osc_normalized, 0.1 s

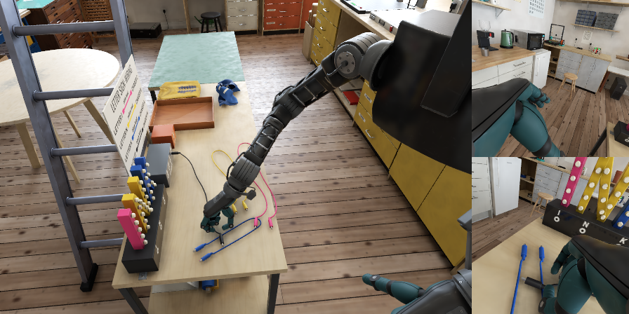R 501 -305 22, 14 26 -96, 91 -41 2, 11, tips 18 28 106, 17 65 108, 6 44 74, -10 41 66. L 521 132 364, 18 -66 -73, -98 -21 -6, 96, tips 15 12 123, 21 -106 124, 4 -106 125, -13 -107 122. Base. Camera 744 170 812, -42 -62 -66, -81 59 -3

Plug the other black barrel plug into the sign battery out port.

[0.014, 0.032, -0.034, -0.012, -0.037, 0.005, 0.77, 0.000, 0.000, 0.000, 0.000, 0.000, 0.000, 0.000, 0.000, 0.000, 0.000, 0.000, 0.000, 0.000, 0.000, 0.000, 0.000, 0.000, 0.000, -1.00, 0.000, 0.000, 0.000, 0.000, 0.000, 0.000, 0.000, 0.000, 0.000, 0.000, 0.000, 0.000, 0.000, 0.000, 0.000]
